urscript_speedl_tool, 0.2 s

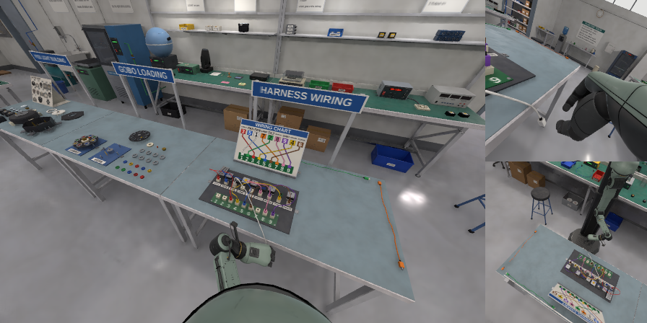R 109 852 300, 32 93 16, 93 -28 -24, 11, tips 19 35 148, 21 77 150, 8 52 90, -13 48 80. Base. Head 12 42. Camera 1661, 0 67 74, 100 0 0

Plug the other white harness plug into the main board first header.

speedl(in_tool([0.015, -0.018, 0.097, -0.04, 0.01, 0.13]), a=5)
rq_move(253)
set_thumb([0.003, 0.022, -0.005])
set_index([0.003, -0.020, -0.005])
set_middle([0.000, 0.000, -0.008])
set_ring([0.001, 0.003, -0.008])
set_base([0.000, 0.000, 0.00])
set_head([0.00, 0.00])
